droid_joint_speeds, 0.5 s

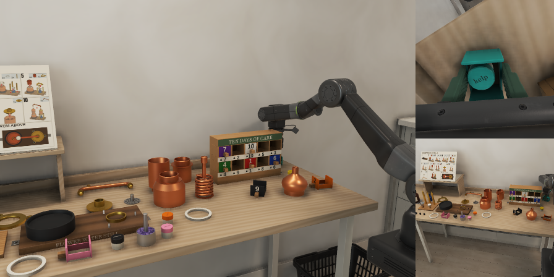R joints -13 61 41 0 79 126, 752 88 19, 0 0 -100, -91 40 0, 46. Torso joints 312. Base. Camera -600 1034 506, 89 -40 -23, -41 -91 0

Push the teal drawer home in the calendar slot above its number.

[0.00, -0.13, -0.20, 0.00, 0.33, 0.00, 0.61, 0.000, 0.000, 0.000, 0.000]
